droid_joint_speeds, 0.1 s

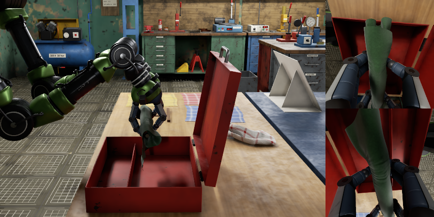R joints -17 20 104 -11 -86 -166, 602 -79 171, 0 0 -100, -100 0 0, 14, tips 0 -16 142, 12 15 146, -12 15 145. L joints -21 21 104 -13 -86 -163, 595 52 172, 0 0 -100, 100 0 0, 2, tips 0 10 140, 12 -9 144, -12 -10 145. Torso joints 680. Base. Camera 671 -1182 545, -2 96 -27, 100 2 0

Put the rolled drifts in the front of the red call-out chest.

[0.01, 0.00, 0.00, 0.01, 0.00, 0.00, 1.00, 0.000, 0.000, 0.000, 0.000, 0.000, 0.000, 0.000, 0.000, 0.000, -0.01, 0.00, -0.01, -0.01, 0.00, 0.00, 1.00, 0.000, 0.000, 0.000, 0.000, 0.000, 0.000, 0.000, 0.000, 0.000, 0.000, 0.000, -0.052, 0.00]
